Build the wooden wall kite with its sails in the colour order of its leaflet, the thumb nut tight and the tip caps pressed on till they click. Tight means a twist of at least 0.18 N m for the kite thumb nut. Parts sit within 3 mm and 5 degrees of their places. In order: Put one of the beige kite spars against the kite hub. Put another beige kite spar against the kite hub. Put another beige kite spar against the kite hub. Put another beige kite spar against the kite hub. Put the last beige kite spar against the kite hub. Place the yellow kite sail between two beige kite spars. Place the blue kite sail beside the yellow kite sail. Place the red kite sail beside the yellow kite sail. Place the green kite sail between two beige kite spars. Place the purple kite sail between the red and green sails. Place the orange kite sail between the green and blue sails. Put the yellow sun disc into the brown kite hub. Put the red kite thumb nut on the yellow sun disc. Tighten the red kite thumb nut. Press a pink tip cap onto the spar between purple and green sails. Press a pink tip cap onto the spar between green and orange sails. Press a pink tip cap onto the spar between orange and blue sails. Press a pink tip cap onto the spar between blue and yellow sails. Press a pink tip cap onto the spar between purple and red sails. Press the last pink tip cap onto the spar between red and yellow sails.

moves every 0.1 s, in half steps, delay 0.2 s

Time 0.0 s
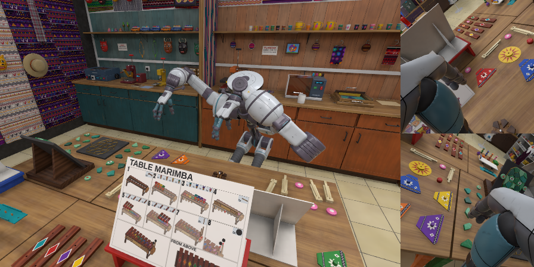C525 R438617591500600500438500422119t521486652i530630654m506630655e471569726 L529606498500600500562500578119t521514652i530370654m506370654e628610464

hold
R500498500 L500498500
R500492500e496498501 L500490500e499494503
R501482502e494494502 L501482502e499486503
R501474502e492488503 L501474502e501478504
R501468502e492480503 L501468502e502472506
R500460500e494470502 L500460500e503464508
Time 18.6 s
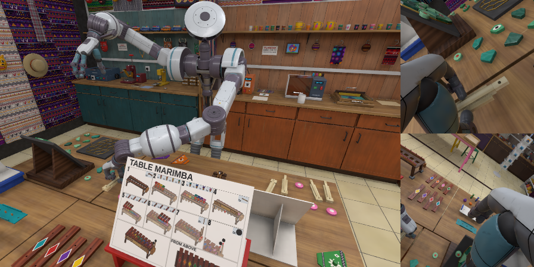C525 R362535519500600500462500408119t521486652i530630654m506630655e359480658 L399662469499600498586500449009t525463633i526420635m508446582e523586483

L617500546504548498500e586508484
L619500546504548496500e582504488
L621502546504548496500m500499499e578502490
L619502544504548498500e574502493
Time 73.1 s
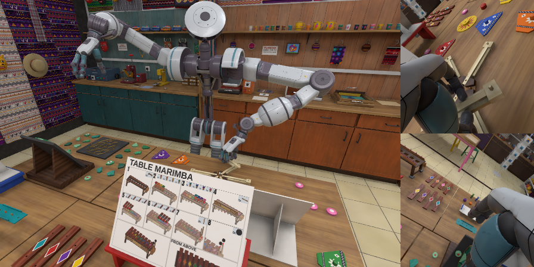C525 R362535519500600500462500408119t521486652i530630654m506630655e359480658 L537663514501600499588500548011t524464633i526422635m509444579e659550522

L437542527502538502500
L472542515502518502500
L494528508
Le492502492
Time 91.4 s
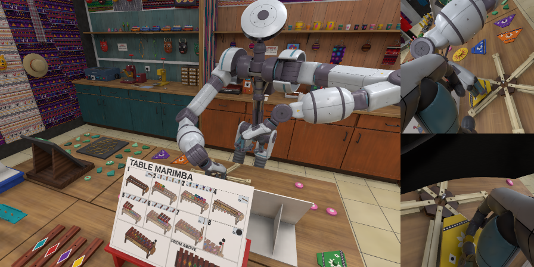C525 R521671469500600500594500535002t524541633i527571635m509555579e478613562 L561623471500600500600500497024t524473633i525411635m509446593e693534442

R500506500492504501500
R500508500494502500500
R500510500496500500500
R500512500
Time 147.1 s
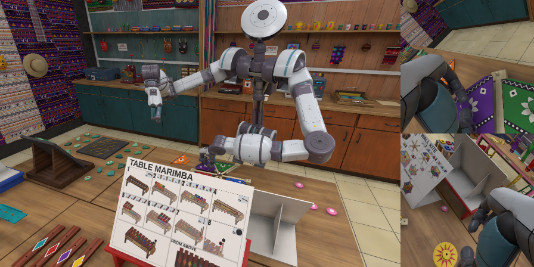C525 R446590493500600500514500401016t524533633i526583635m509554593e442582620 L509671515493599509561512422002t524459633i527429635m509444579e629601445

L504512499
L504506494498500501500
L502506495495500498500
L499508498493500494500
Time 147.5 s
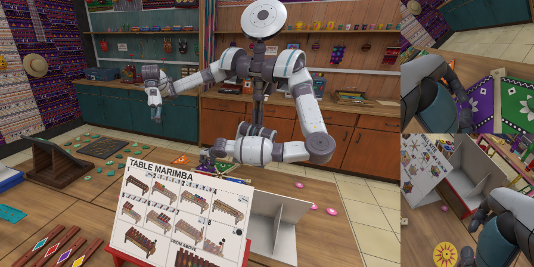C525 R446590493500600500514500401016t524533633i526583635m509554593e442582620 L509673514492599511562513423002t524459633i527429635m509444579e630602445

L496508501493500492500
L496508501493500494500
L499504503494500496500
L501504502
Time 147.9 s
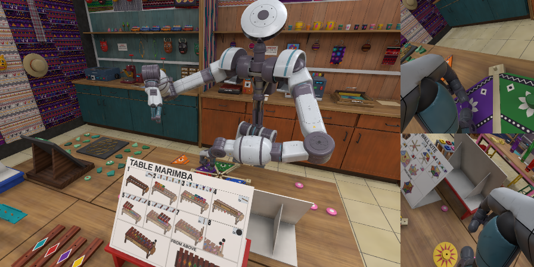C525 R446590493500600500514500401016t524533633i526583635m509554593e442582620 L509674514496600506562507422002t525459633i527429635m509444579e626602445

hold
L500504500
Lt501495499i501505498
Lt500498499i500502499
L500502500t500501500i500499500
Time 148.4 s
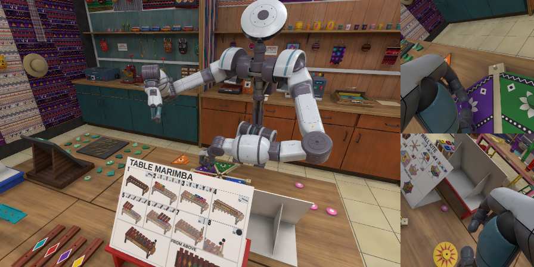C525 R446590493500600500514500401016t524533633i526583635m509554593e442582620 L509674514498600504562505422004t524460633i527428635m509444579e626601445

hold
L500500500t500501500i500499500
Lt500501500i500499500
L500498500t500503500i499497500
L500492500t501507501i499491500m500501504
L498484501t500508500i498489500m500502508
L491462505500496500500t500505500i499493500m500502509
L478444515497488499500t500501500m500500509
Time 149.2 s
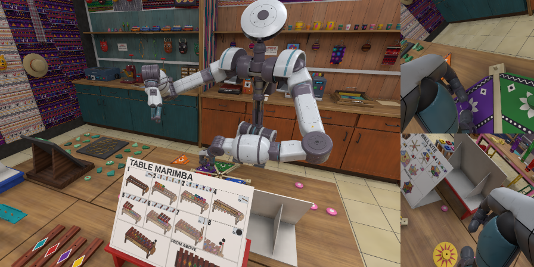C525 R446590493500600500514500401016t524533633i526583635m509554593e442582620 L509673514497600504562505422012t525466633i526421635m509445581e626601445

L441446535495472498500t500498500
L403464556497454497500m500499504
L381484571497444497500t500499500
L378496572495442498500e389560570
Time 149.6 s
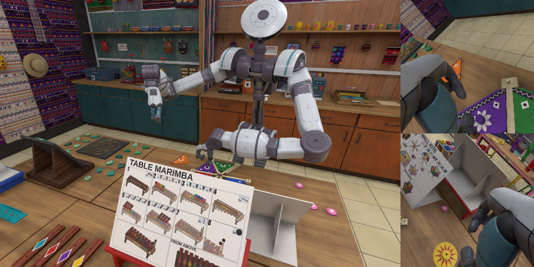C525 R446590492500600500514500401016t524533633i526583635m509554593e442582620 L500663519498600502573503431016t524468633i526417635m509446591e616603447

L381502569496444500500
L393510562496448501500
L425522545499462503500
L457528529498478505500
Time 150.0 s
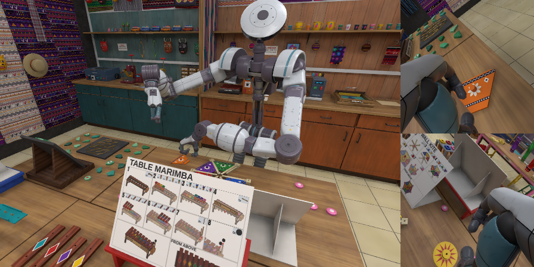C525 R446590493500600500514500401016t524533633i526583635m509554593e442582620 L476663533501600501594499465015t524467633i526417635m509445592e594615463

L483522511497490503500
hold
hold
hold
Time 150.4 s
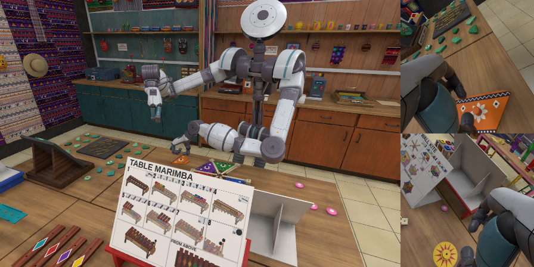C525 R446590493500600500514500401016t524533633i526583635m509554593e442582620 L467667538501600500598499480015t524467633i526417635m509445592e590619470

hold
hold
L498516505
L497530508
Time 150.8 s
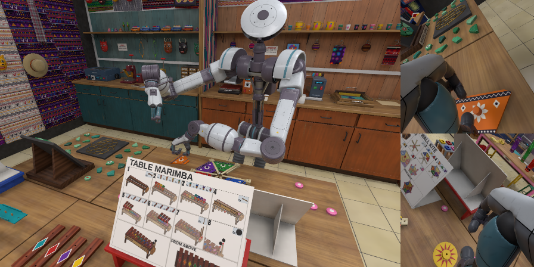C525 R446590493500600500514500401016t524533633i526583635m509554593e442582620 L467667538500600500598500480015t524467633i526417635m509445592e590620470

L498538507
L499536503
L500530500
L500520500
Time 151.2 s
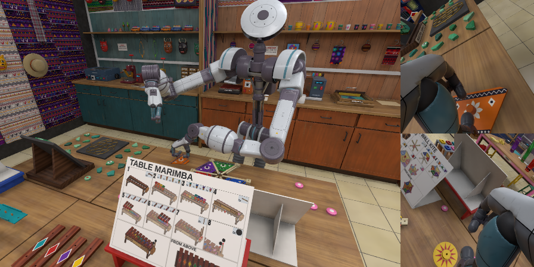C525 R446590493500600500514500401016t524533633i526583635m509554593e442582620 L467674539500600500598500480015t524467633i526417635m509445592e590622473

L500510500
hold
hold
Lt500499500i500501500
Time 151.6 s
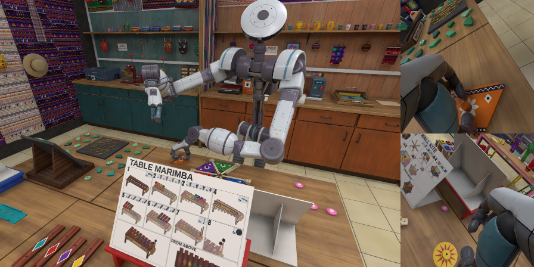C525 R446590493500600500514500401016t524533633i526583635m509554593e442582620 L467677539500600500598500480015t524467633i526417635m509445592e591623474

Lt500496500i501504500
hold
Lt500496500i501504500
Li500504501
Li500504501
Lt500498500i500504501
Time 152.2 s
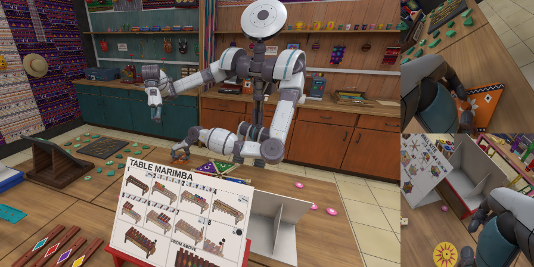C525 R446590493500600500514500401016t524533633i526583635m509554593e442582620 L467677539500600500598500480009t524463633i527421635m509445592e591623474

Lt499498500i500505500
Lt500497500i501505500
Lt500501500i501505500
Lt500499499i500501499
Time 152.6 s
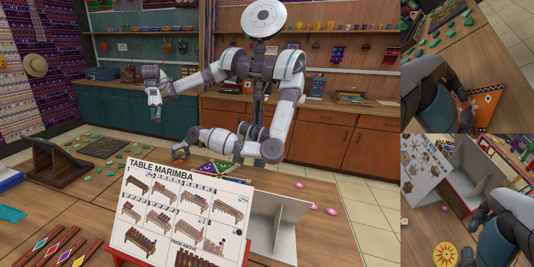C525 R446590493500600500514500401016t524533633i526583635m509554593e442582620 L467677539500600500598500480004t524461633i527427635m509445592e591623474

Lt500496498i500502498m500500498
Lt501493497i501504497m500501496
Lt501493498
L500494500t501493498i501506498m500500496
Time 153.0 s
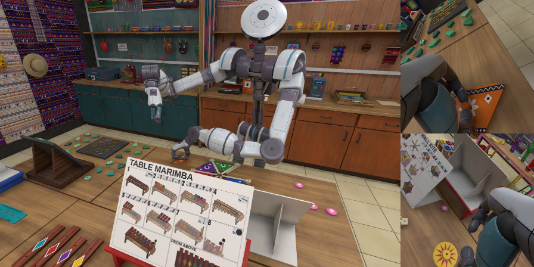C525 R446590493500600500514500401016t524533633i526583635m509554593e442582620 L467677539500600500598500480002t524460632i527428634m509445591e591623474

L502470499500502500500m500500496e494486485
L509442496500508500500m500500496e495472470
L537430484500530500500m500500496e513448439
L566438471502552499500m500500496e536428414
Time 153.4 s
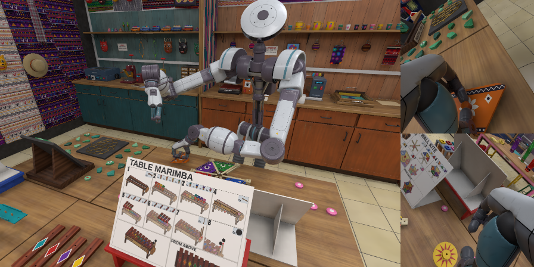C525 R446590493500600500514500401016t524533633i526583635m509554593e442582620 L468671539500600500597500477001t524459633i527428635m509446585e590620471

L586458461502566499500
L591480459503570497500m500500497
L591492459503572497500
L590496462503572497500m500499498
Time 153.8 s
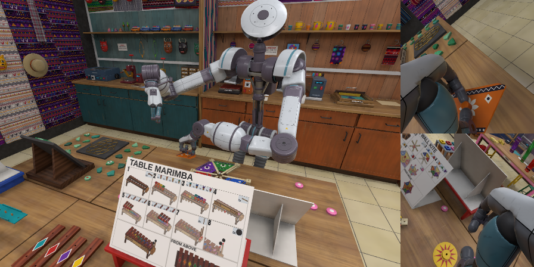C525 R446590492500600500514500401016t524533633i526583635m509554593e442582620 L484662532499600499579500439001t524459633i527429635m509446581e599605453

L591500463503572497500
L592500461503572497500
L591500459502572495500
L591500459502572495500
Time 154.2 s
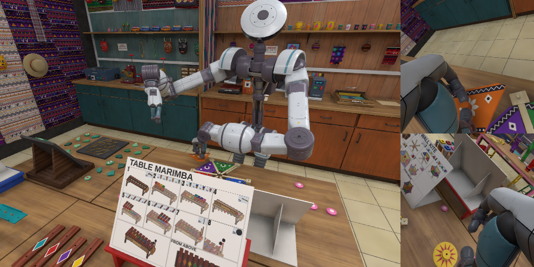C525 R446590493500600500514500401016t524533633i526583635m509554593e442582620 L503661524498600499538500408001t524459633i527429635m509445579e608595444

L592500461500572496500
L593502463500574496500
L592502461500574496500
L590502462500572496500e507472485
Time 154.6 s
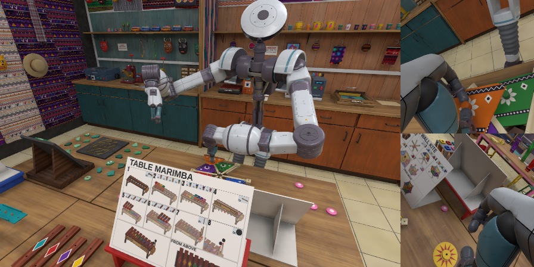C525 R446590493500600500514500401016t524533633i526583635m509554593e442582620 L522661516498600500487500401001t524459633i527429635m509445579e614590440

L590502460499572496500e504470483
L590506462498572494500e508474486
L588516462498570494500e509480490
L581526465499562496500e511486494
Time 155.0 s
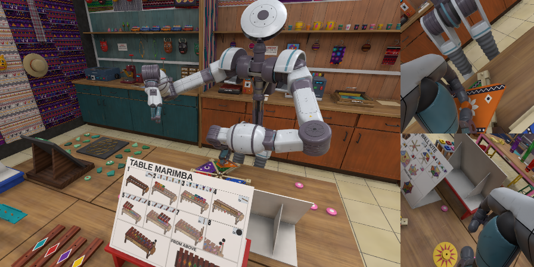C525 R446590493500600500514500401016t524533633i526583635m509554593e442582620 L544662507499600501435500424001t524459633i527429635m509445579e617585437

L555538477499542496500
L526542490499520496500
L507530497
L501512497497502499500
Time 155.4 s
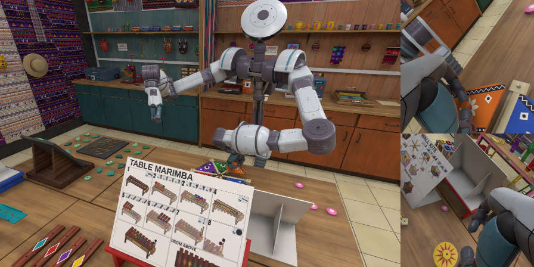C525 R446590493500600500514500401016t524533633i526583635m509554593e442582620 L553669503500600501418500443001t524459633i527429635m509445579e619584436

hold
hold
L501500502
hold
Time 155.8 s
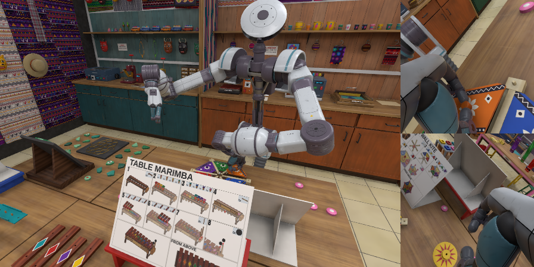C525 R446590493500600500514500401016t524533633i526583635m509554593e442582620 L553670502500600500417500444001t524459633i527429635m509445579e619585437

hold
hold
hold
L500502500503500492500
L502502499507500485500
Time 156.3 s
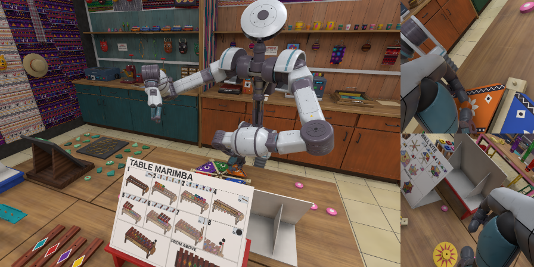C525 R446590493500600500514500401016t524533633i526583635m509554593e442582620 L553670503500600500417500444001t524459633i527429635m509445579e619585437

L501506497504498483500
L499510498502498489500
L500514500502500493500
L500514500
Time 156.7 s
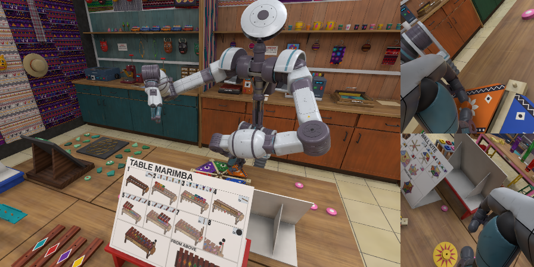C525 R446590493500600500514500401016t524533633i526583635m509554593e442582620 L554671502510599503418510443001t524459633i527429635m509445579e615586438

L497510499
L495506498
L496506500498500507500
L498508501498500511500
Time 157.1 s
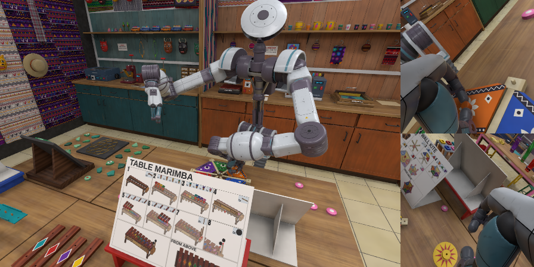C525 R446590493500600500514500401016t524533633i526583635m509554593e442582620 L553673502511599504418511443001t524459633i527429635m509445579e614588439

L503508501498500511500
L504506500499500509500
hold
hold
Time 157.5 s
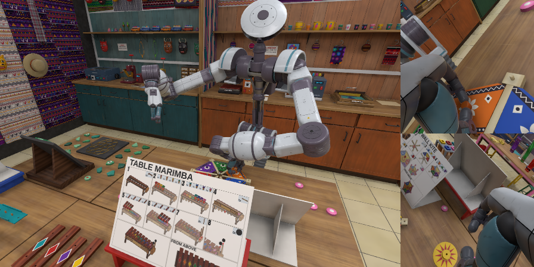C525 R446590493500600500514500401016t524533633i526583635m509554593e442582620 L553675502504600502418505443001t524459632i527429635m509445579e617588438

hold
hold
Lt501496499i501505498
L500502500t500499499i500502499
L500500500t500501500i500499500
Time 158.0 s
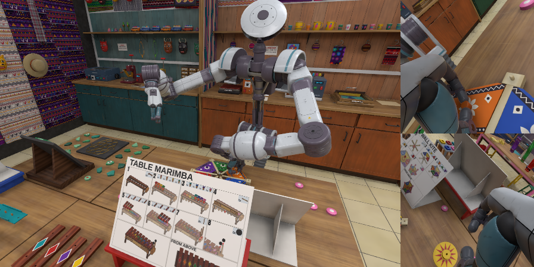C525 R446590493500600500514500401016t524533633i526583635m509554593e442582620 L553675502504600502418504443002t524460632i527428635m509445579e617588438

hold
L500500500i500499500
L500498500t500501500i500499500
L500494500t500503500i499497500
L498486501498498501500t500508501i499491500m500501504
L490466497499490503500t500508502i499490500m500500507
L481452494499480503500t500504500i499493500m500500507e508476488
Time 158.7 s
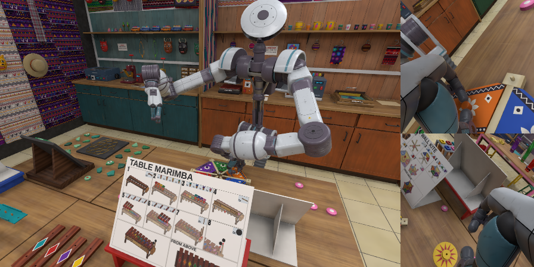C525 R446590493500600500514500401016t524533633i526583635m509554593e442582620 L553674502503600502418504443007t524462632i527425635m509445579e618587438

L459460488499460503500m500500508e511480489
L440478484499440503500m500500506e516494496
L431492481499430503500t500499500m500500505e519506499
L430498479497428503500e520508501
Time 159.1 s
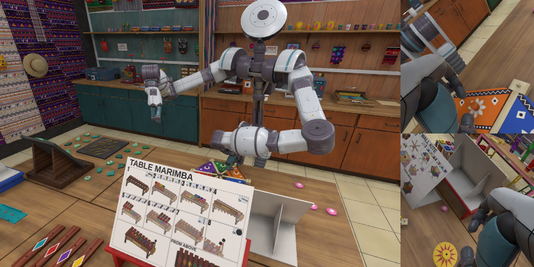C525 R446590493500600500514500401016t524533633i526583635m509554593e442582620 L547666501501600501432502427016t524468633i525416635m509446589e620584436

L433502481499430503500e520510503
L437502481501436502500e519510504
L450504487501450502500
L467508493499466503500
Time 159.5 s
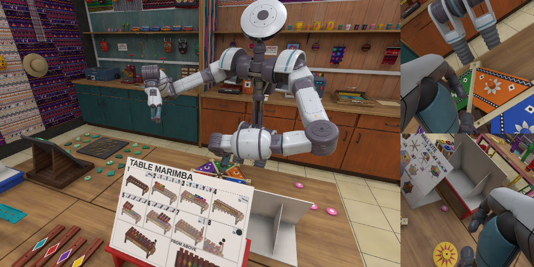C525 R446590493500600500514500401016t524533633i526583635m509554593e442582620 L532665497501600500476500403015t524467633i525416635m509445593e623585436

L483506496500482504500
hold
L500502500
L500500500500500500500
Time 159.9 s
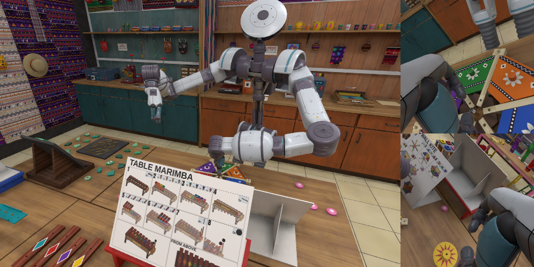C525 R446590493500600500514500401016t524533633i526583635m509554593e442582620 L526666495500600500497500400015t524467633i525416635m509445593e624586437

L500502500
L501514502
L503526503
L503530503
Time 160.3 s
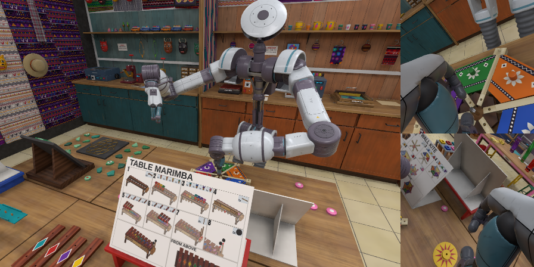C525 R446590493500600500514500401016t524533633i526583635m509554593e442582620 L526667495500600500497500400015t524467633i525416635m509445593e624587437

L501526502
L500516500
L500506500
hold
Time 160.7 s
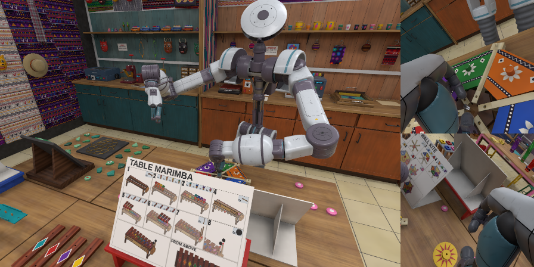C525 R446590493500600500514500401016t524533633i526583635m509554593e442582620 L527672496500600500497500400015t524467633i525416635m509445593e624590438

hold
Lt500499500i500502500
Lt500496500i500505500
Lt500496500
Lt500496500i500505500
Li500505500
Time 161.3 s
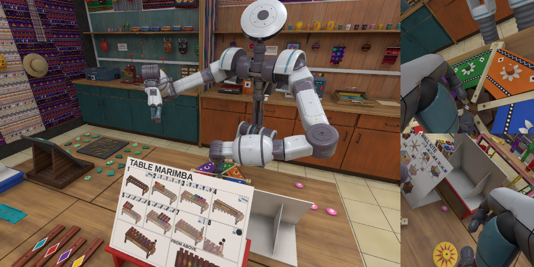C525 R446590493500600500514500401016t524533633i526583635m509554593e442582620 L527672496500600500497500400011t524464633i526420635m509445593e624590438

Li500505500
Lt500498500i501505500
Lt500498500i501505500
Lt500496500i501505500
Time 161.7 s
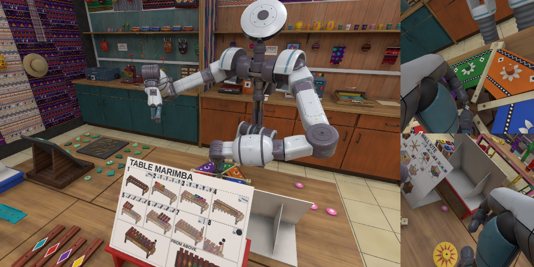C525 R446590493500600500514500401016t524533633i526583635m509554593e442582620 L527672496500600500497500400006t524462633i527425635m509445593e624590438

Lt500496500i500505500
Lt500496500i500505500
Lt500496500i500504500
Lt500500499i500501499
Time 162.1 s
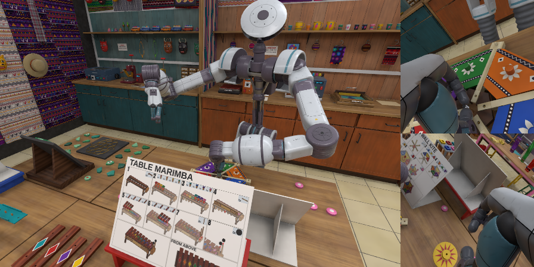C525 R446590493500600500514500401016t524533633i526583635m509554593e442582620 L527672496500600500497500400000t524458633i527431636m509445593e624590438

Lt501498498i501502498m500500499
Lt501496497i501505497m500501496
Lt501494497i501506497
L500498500500498500500m500500496
L500498500500490500500t500494498m500500496
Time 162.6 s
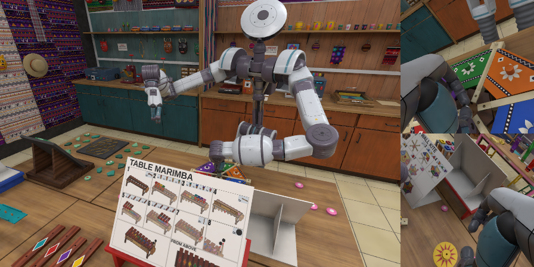C525 R446590493500600500514500401016t524533633i526583635m509554593e442582620 L527672496500600500497500400000t524457632i528433635m509446589e624590438

L499500498500480500500m500500496
L499500498500474500500m500500496e526496496
L501498497500474500500t501494498i501506497m500500496
L502498499501484502500
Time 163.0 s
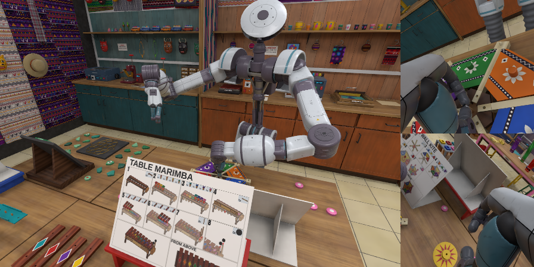C525 R446590493500600500514500401016t524533633i526583635m509554593e442582620 L526672495500600500509500400000t524456633i528434635m509446584e628590438

L500500500501494502500m500500496
hold
hold
L500500500500490500500m500498499
